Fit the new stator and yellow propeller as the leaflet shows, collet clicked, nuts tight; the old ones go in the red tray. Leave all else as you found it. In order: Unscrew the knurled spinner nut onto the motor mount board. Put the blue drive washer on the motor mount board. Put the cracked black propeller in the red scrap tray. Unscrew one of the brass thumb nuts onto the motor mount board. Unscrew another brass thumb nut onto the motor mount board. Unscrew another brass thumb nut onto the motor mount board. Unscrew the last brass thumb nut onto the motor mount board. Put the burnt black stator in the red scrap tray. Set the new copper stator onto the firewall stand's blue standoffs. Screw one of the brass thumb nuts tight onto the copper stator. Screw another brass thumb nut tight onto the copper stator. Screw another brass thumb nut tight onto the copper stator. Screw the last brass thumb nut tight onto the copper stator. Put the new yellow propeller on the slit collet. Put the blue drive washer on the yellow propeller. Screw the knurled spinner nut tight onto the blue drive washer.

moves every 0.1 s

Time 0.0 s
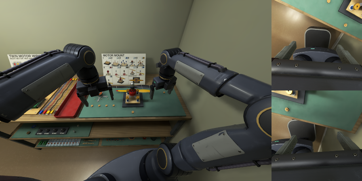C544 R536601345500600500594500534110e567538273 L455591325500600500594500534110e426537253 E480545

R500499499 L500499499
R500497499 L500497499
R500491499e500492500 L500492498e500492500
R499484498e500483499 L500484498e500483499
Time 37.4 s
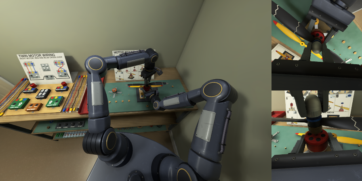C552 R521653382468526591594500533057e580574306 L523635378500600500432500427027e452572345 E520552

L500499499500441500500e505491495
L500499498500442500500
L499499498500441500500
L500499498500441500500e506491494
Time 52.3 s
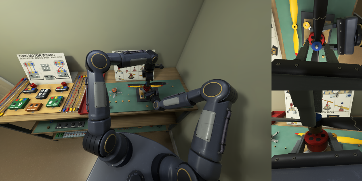C552 R521653382468526591594500533057e580574306 L523637378500600500506500400043e458561337 E520552

hold
L500498499500500500460
L500499499500500500460
L500499498500500500460
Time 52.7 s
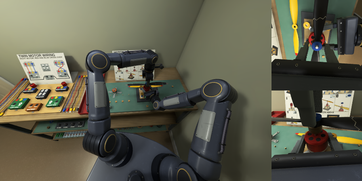C551 R521653382468526591594500533057e580574306 L523637379500600500506500400043e458561337 E520552

hold
L500499499501500500460
hold
L500499499500500500500
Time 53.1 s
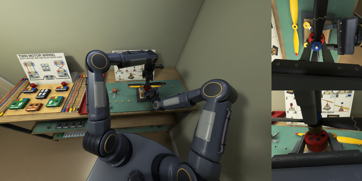C551 R521653382468526591594500533057e580574306 L523637378500600500506500400028e458561337 E520552

hold
hold
hold
hold
L498490498
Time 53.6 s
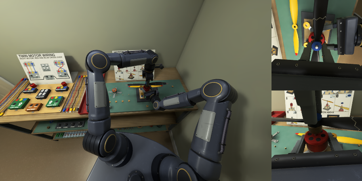C552 R521653382468526591594500533057e580574306 L523637379500600500506500400028e458561337 E520552

L495481497
L485483491
L474490485
L460496479e466485480
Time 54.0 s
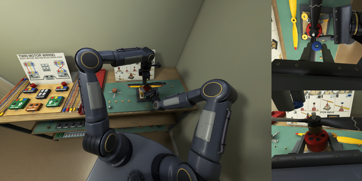C552 R521653382468526591594500533057e580574306 L514631374500600500506500400028e452556332 E520552

L450499475
L447499473
L447499472
L446501471
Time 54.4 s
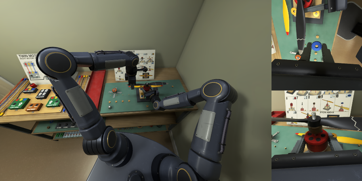C551 R521653382468526591594500533057e580574307 L490631363500600500506500400028e436547316 E520552

L446505472
L449511473
L452518474
L458526477
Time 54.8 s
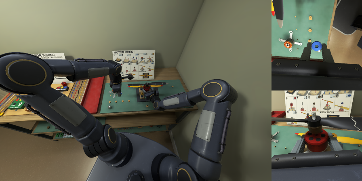C551 R521653382468526591594500533057e580574307 L470637353501600500506500400028e430540296 E520552

L465534482500499501500
L474543486
L483549490
L491554495
